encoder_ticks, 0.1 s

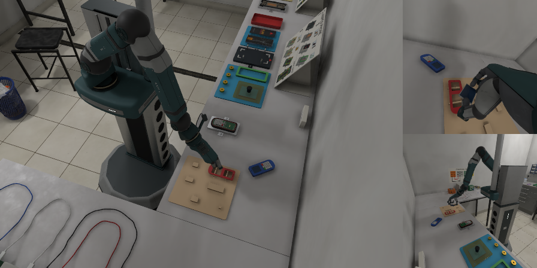R joints -81 41 120 -22 28, 113 538 865, -26 17 -95, 51 86 2, 21, tips 17 21 107, 17 71 108, 6 44 68. Torso joints 661. Base. Camera 690 752 1863, -54 -26 -80, -44 90 1
1124,2509,3413,1798,2364,21,17,21,107,17,71,108,6,44,68,661,0,0,2048

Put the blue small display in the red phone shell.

1122,2509,3414,1798,2365,17,16,22,106,17,68,107,6,43,68,661,30,1,2114
